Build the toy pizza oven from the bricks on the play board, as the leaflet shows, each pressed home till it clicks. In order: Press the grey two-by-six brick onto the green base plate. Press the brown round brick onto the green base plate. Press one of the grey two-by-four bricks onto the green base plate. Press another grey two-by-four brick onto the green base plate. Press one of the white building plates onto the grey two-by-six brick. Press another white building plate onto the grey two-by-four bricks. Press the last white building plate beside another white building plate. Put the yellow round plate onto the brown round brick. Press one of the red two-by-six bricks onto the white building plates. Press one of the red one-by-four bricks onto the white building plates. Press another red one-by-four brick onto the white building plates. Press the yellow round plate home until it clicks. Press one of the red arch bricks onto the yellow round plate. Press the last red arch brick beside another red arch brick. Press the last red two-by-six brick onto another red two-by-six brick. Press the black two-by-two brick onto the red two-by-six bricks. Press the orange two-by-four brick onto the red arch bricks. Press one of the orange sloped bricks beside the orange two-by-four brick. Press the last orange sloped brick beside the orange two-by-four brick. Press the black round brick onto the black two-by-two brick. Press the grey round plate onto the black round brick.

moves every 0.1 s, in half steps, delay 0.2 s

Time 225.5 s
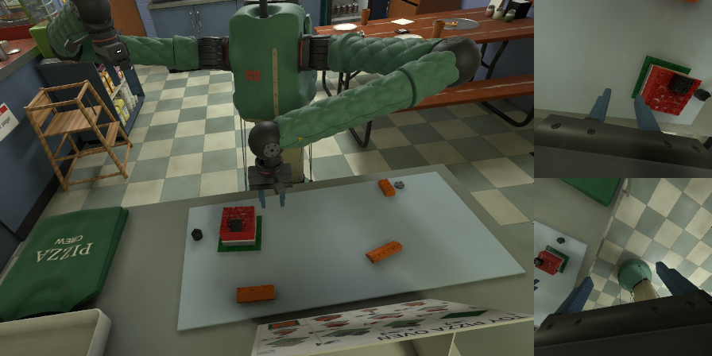C542 R390586455500600500428500569110e308574541 L494650388500600500400500497041e612574431

L604512540502496500500e582524548
L604516540502494498500e582524552
L603518538e579524556
L603518538500496500500e578526562
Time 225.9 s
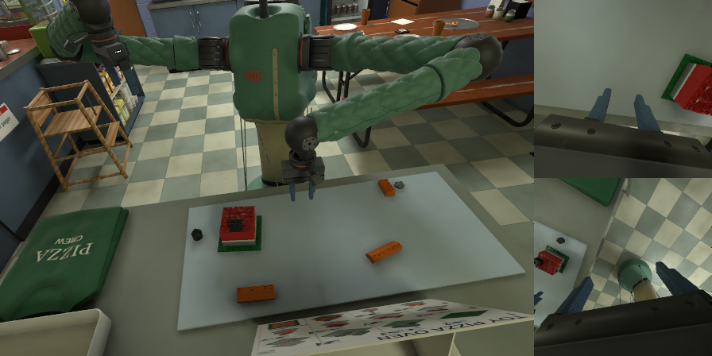C542 R390586456500600500428500569110e308574542 L518653397499600500400499494041e632577442

L601516538500496500500e577528566
L601516538500496500500e574530569
L601518538500496498500e568530570
L605518538500496498500e571532579
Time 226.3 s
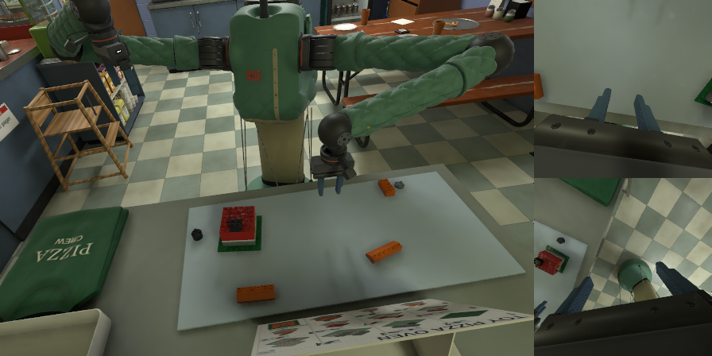C542 R390586455500600500428500569110e308574541 L537657404499600500400499491041e651582457

L599518537e566536580
L601520538e562538583
L598522539e557534586
L601520538e552536589
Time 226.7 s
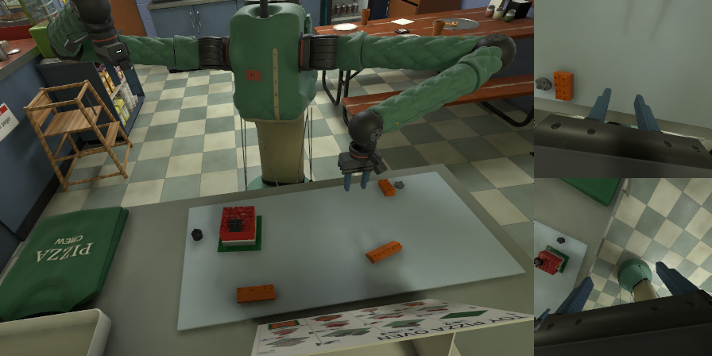C542 R390586455500600500428500569110e308574541 L561662412500600500401500488041e667589475

L595520536e546536588
L583520532
L566516527
L543510518
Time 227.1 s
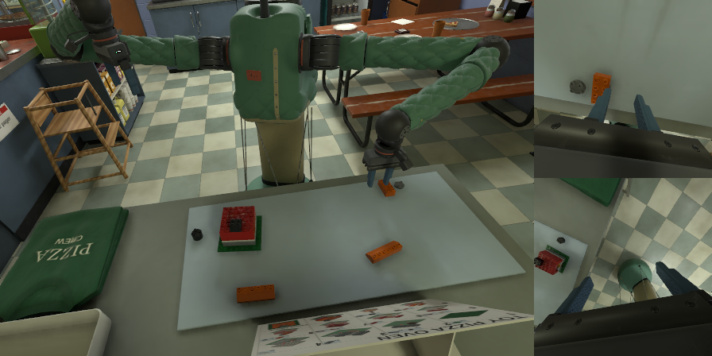C542 R391586455500600500428500569110e308574541 L581667420499600500401500489041e679597496

L526508511
L511504506
L504502503
hold
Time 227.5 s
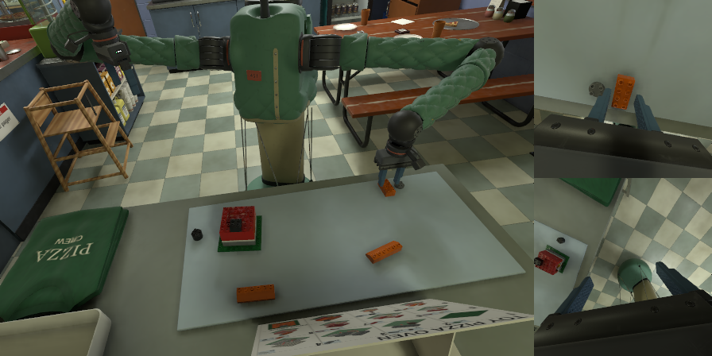C542 R391586455500600500428500569110e308574541 L590670423500600500401500489041e683602507

hold
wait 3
L495496503
L493496503
hold
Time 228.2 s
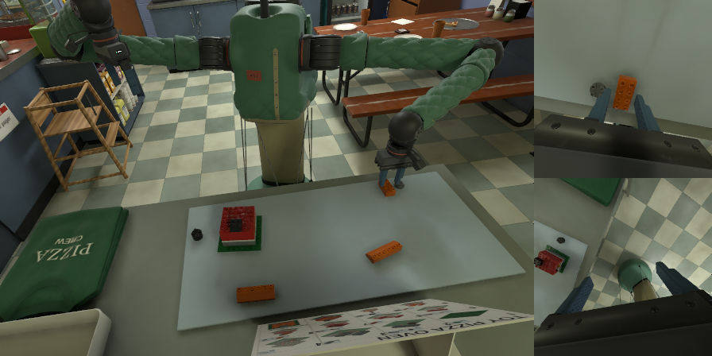C542 R391586455500600500428500569110e308574541 L590670423500600500401500488041e683602507

hold
hold
L499506504
L497514506
L497520506
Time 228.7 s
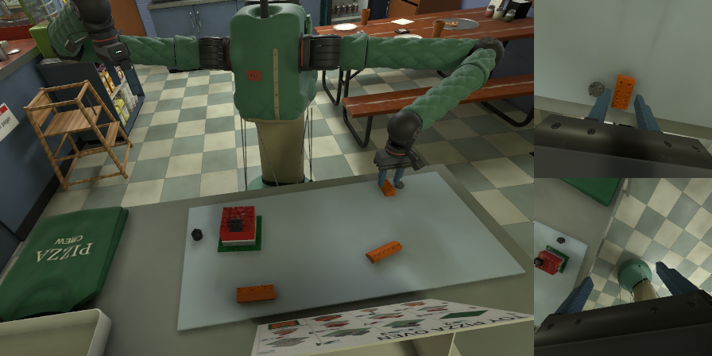C542 R391586455500600500428500569110e308574541 L589670423500600500401500488041e683602507

L497520504
L499516504
L500510502
hold
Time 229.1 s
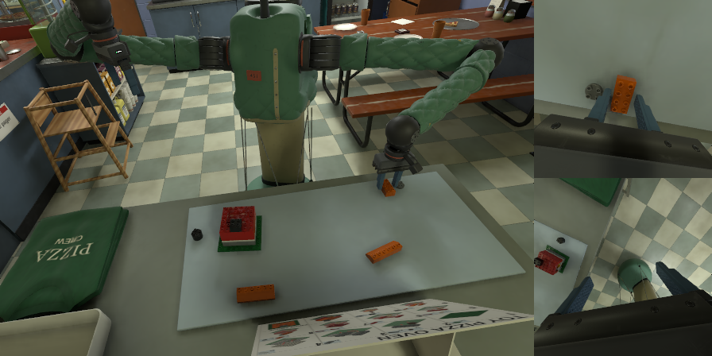C542 R391586455500600500428500569110e308574541 L589674423500600500401500488041e683602506

hold
L499496504498498500460
hold
L498496502500500500500
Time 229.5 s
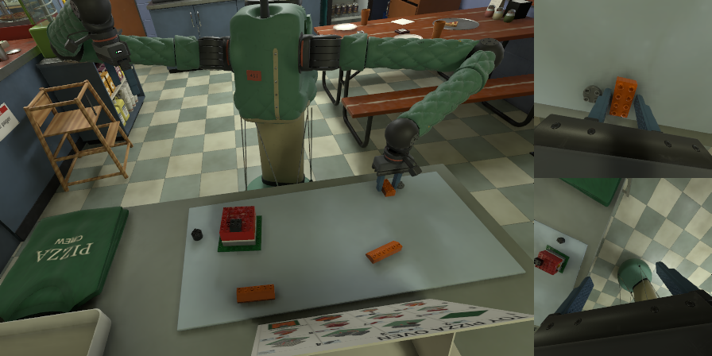C542 R391586455500600500428500569110e308574541 L589676423500600500401500488041e683603506

hold
hold
hold
hold
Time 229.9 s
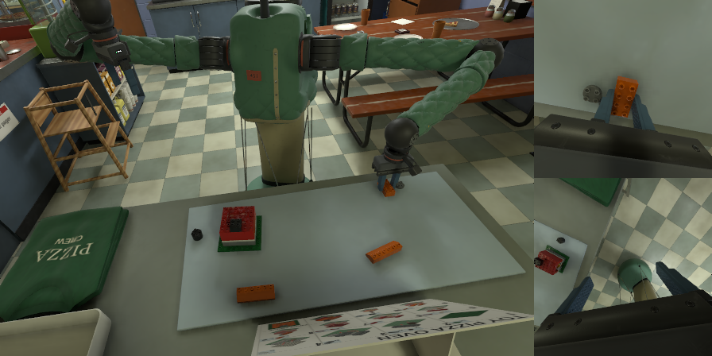C542 R391586455500600500428500569110e308574541 L589676423500600500401500488030e683602506

hold
L484486499
L465476493
L439470486500502500500
L422468481500504500500e462464413
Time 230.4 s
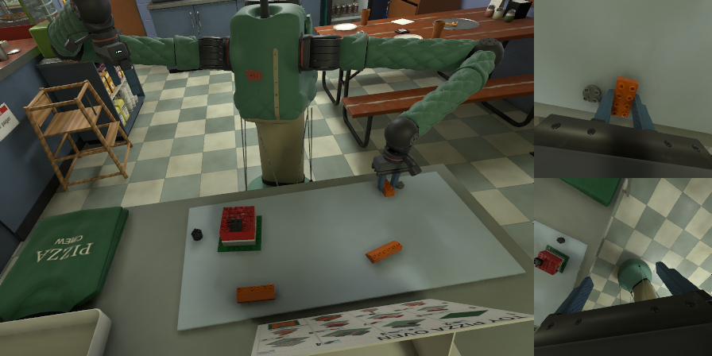C542 R391586455500600500428500569110e308574541 L588675423500600500401500488030e683602505

L404466478500506500500e450458397
L399466475e443458393
L395468476500504502500e437458394
L397470476500506502500e428458397
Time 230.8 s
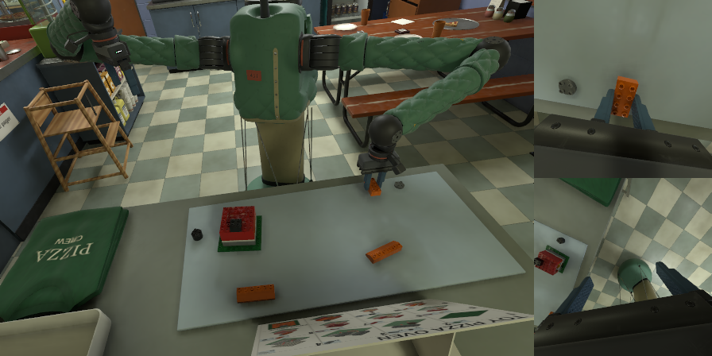C542 R391586455500600500428500569110e308574541 L573669419500600500400500490030e676596490

L395470476
L393472473498506500500
L395474474
L397474474500504502500e411470412
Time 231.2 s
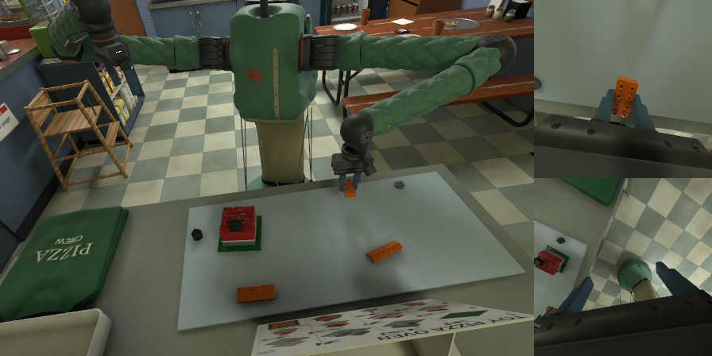C542 R390586455500600500428500569110e308574541 L551664413500600500400500494030e663587470

L395474476500506502500e406472415
L395474476e405472421
L395476474500506500500e402478424
L397476474e401480430
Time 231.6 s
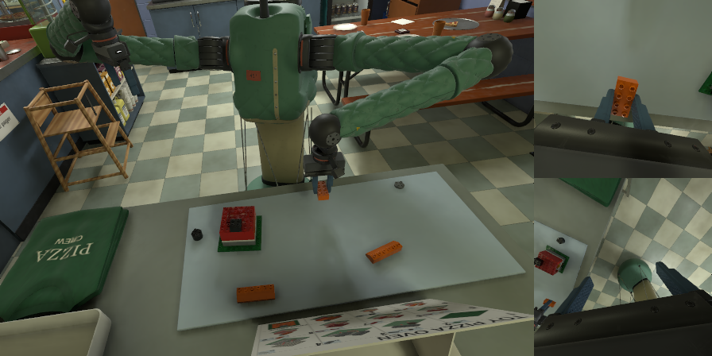C542 R390586455500600500428500569110e308574541 L529659408500600500400500497030e646581452

L397476474500504502500e400484436
L395478474e397486440
L397480474498502502500e395492443
L397480474e394490449
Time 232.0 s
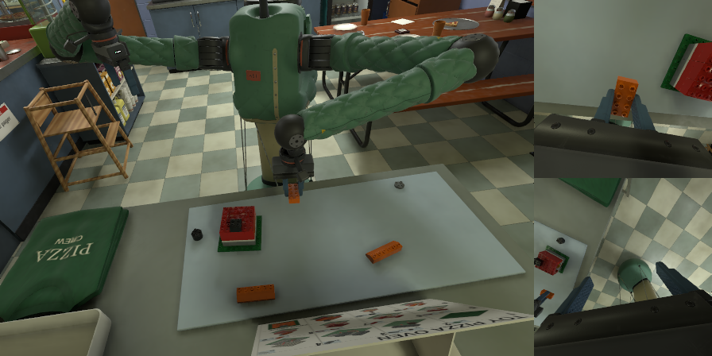C542 R390586455500600500428500569110e308574541 L507654402500600500400500500030e626575438

L395480474
L399484475
L414488480
L432494483
